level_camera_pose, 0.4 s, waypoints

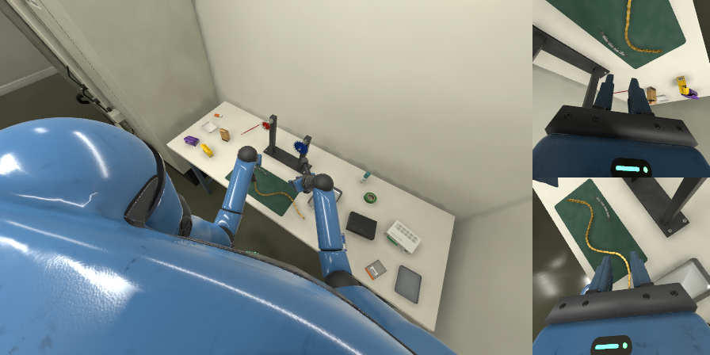R 134 731 429, -29 80 52, 88 0 48, 33. L -66 730 540, 2 87 50, -100 0 4, 28. Camera 930, 0 85 52, 100 0 0
R533683357471580552588500548033 L483683385502587550400500504028

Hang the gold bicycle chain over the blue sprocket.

R533706357 L483706385
